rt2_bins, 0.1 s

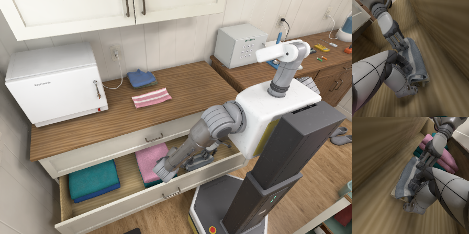R 348 -12 42, 0 -4 -100, 5 100 -4, 50, tips 13 19 134, 25 86 135, 6 85 135, -11 86 131. L 348 185 42, -1 3 -100, -16 99 3, 51, tips 13 -18 134, 24 -86 134, 7 -85 135, -12 -83 131. Base. Camera -358 633 1375, 63 -31 -71, -42 -91 3

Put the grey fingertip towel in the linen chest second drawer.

0 128 127 128 128 128 128 123 128 128 128 128 128 128 128 128 128 128 125 128 129 129 128 128 128 128 122 128 128 128 128 128 128 128 128 128 128 128 128 128 128 128
